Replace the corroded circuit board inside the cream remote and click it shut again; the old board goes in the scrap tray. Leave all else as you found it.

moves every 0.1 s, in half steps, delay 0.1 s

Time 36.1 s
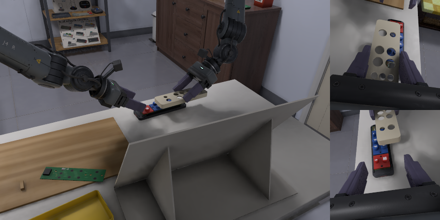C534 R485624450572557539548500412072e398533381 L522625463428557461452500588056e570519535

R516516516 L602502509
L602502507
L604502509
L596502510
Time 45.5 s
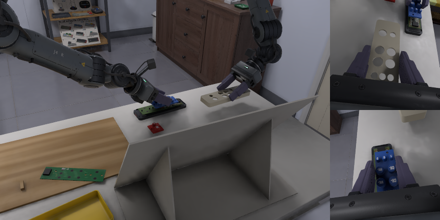C534 R508628461572558539548500412041e415544388 L559626467428557461452500588056e570519528

R542512433
R535518442
R524524463
R511528483
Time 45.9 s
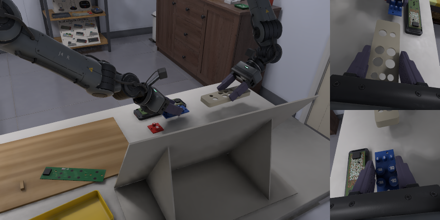C534 R517631446572557539548500412041e420542385 L559626467428557461452500588056e570519528

R503528494
R500526498500500500513
R500514502
hold
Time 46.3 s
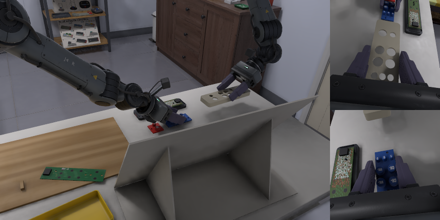C534 R518636445572557539548500412041e422544388 L559626467428557461452500588056e570519528

R498500500
hold
hold
hold
